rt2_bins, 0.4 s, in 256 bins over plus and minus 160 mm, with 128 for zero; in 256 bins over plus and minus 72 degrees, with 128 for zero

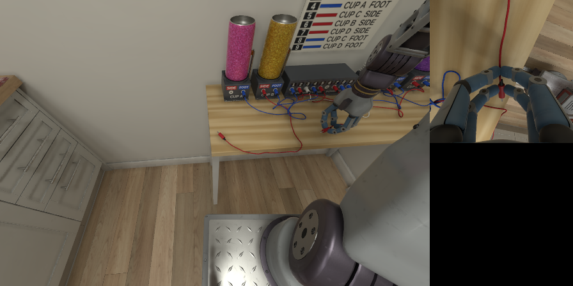R 690 -235 51, 0 -2 -100, -91 -42 0, 0, tips 18 -7 145, 18 5 144, -18 11 146, -18 -11 146. Base. Head 0 55. Camera 304 190 493, 58 0 -82, 0 -100 0

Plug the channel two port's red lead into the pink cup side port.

0 154 182 146 127 131 209 255 128 131 126 128 124 125 128 124 126 128 132 125 128 128 128 128 128
